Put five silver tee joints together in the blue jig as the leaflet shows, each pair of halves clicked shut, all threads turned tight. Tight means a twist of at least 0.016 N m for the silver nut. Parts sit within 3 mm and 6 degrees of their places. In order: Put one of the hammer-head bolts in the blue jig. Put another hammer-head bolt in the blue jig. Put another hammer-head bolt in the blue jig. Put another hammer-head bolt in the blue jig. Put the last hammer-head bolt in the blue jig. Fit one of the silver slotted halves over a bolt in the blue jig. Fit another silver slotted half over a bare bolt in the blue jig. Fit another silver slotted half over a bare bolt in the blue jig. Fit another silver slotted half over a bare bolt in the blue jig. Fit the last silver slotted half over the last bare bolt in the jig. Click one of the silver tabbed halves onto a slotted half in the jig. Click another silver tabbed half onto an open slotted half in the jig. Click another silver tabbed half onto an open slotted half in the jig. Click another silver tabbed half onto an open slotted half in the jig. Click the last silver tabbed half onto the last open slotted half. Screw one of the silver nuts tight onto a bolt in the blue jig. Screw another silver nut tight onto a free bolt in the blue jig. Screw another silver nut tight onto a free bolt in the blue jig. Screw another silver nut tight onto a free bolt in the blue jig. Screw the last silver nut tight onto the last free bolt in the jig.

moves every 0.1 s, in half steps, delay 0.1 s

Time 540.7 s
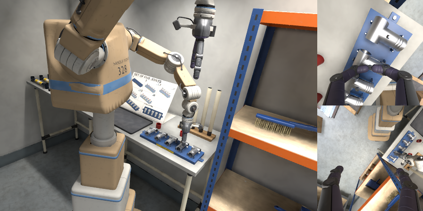C522 R531531409500600500507500600126t500426646i500574647e483466381 L549655490500600500469500405005t500511629i500489630e523547521

L498498501498566499500
L498496501500522500500
hold
L498498501500500500500
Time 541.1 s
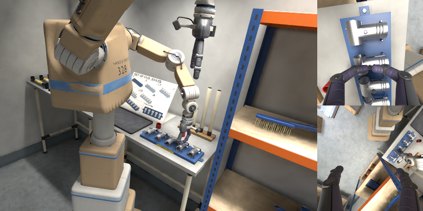C522 R531531409500600500507500600126t500426646i500574647e483466381 L549655490500600500435500424005t500511629i500489630e523545520

hold
hold
L498498501500494500500t500498499i500504498
L498496501500486500500t500499500i500501500
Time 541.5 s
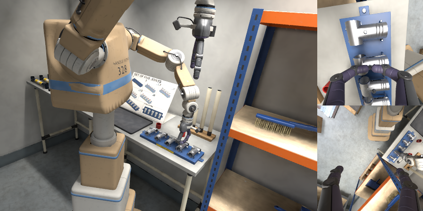C522 R531531409500600500507500600126t500426646i500574647e483466381 L549655490500600500435500424005t500511629i500489630e523546520

L498496501500462500500t500501500i500499500
L498496501500436500500t500503500i500497500
L498494501500412500500t500505500i500495500
L497492503501396498500i500496500
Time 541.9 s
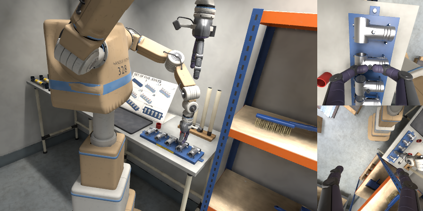C522 R531531409500600500507500600126t500426646i500574647e483466381 L549654490500600500466500406009t500513630i500488630e523548522

L495496503501390498500
L496496501500388500500
L496498501500390500500i500499500
L496498501500390500500
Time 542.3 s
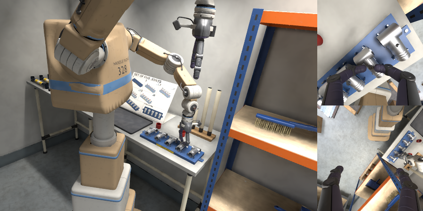C522 R531531409500600500507500600126t500426646i500574647e483466381 L549654490500600500546500411016t500517630i500484630e521552525

L498498501500388500500
L498496501502388501500
L496496501502388501500
L496498501500388500500
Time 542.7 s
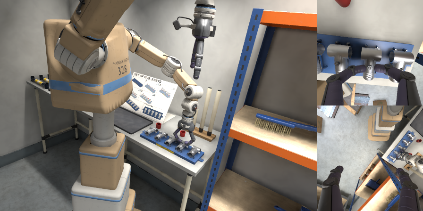C522 R531531409500600500507500600126t500426646i500574647e483466381 L549654490500600500597500475017t500517630i500484631e520557526

L496498501500392500500
L496498501500388500500
L496496501500388500500
L498496501500388500500
